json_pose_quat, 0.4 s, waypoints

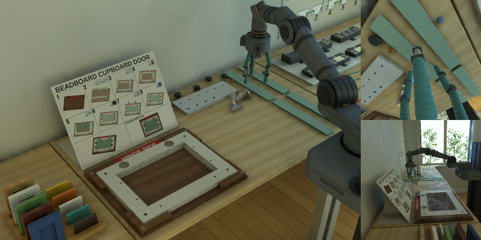R 700 -162 829, 0 0 -100, -1 -100 0, 83. Base. Camera -551 1215 1906, 64 -50 -58, -62 -79 0
{"arm": {"position": [0.700, -0.162, 0.829], "rotation": [0.001, -1.000, 0.005, 0.000], "gripper": 0.083}, "base": [0.000, 0.000, 0.000]}

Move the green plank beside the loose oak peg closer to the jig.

{"arm": {"position": [0.698, -0.161, 0.797], "rotation": [-0.004, -1.000, 0.009, 0.001]}}
